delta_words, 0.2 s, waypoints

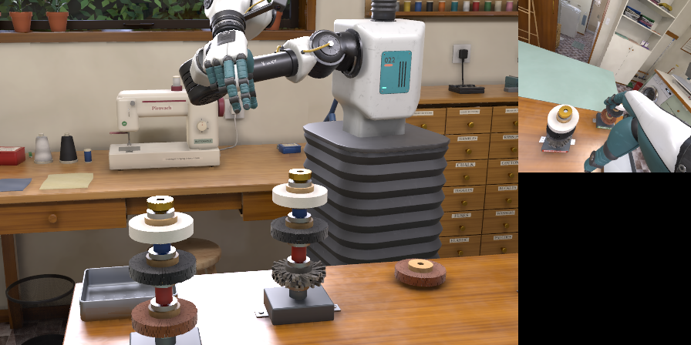R -20 184 1185, 22 96 -16, -15 -13 -98, 96, tips 15 -12 123, 23 106 124, 6 106 125, -10 40 66, -22 39 60. Base. Camera 551, 0 25 97, 100 0 0

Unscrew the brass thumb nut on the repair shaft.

R left 18 down 10 near 19 tipaway 2 cw 8 tipright 7t500500500i500500500r500500500l500500500
